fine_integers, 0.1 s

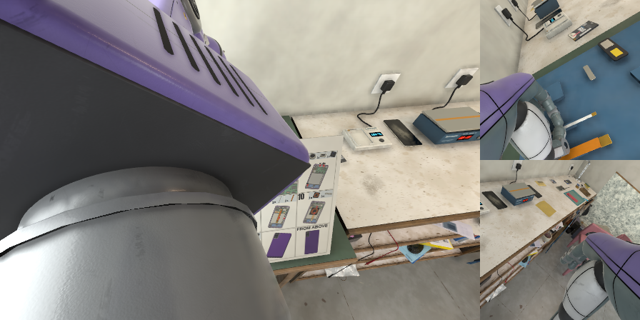R 355 -11 1254, 0 0 -100, 100 0 0, 96, tips 15 -12 123, 21 106 124, 4 106 125, -13 107 122. L 310 589 868, 1 -6 -100, -99 11 -2, 0, tips 18 -40 107, 19 -54 109, 7 -43 74, -10 -40 66. Base. Head 70 50. Camera 75 73 1385, 22 61 -76, 94 -34 0
35491,-1111,125372,-22190,-22210,-16,9600,1495,-1197,12309,2111,10564,12424,395,10618,12530,-1255,10668,12163,30975,58940,86821,20822,-23159,804,0,1757,-3994,10735,1929,-5384,10862,663,-4324,7363,-1008,-4019,6580,0,0,0,12256,8674

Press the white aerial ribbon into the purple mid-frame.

35517,-1096,125342,-22190,-22209,-12,9600,1493,-1193,12310,2113,10562,12425,393,10616,12531,-1256,10666,12164,30971,58921,86732,20817,-23157,801,24,1755,-3986,10589,1914,-5308,10716,663,-4323,7163,-1008,-4019,6390,5,-7,-1,12250,8673
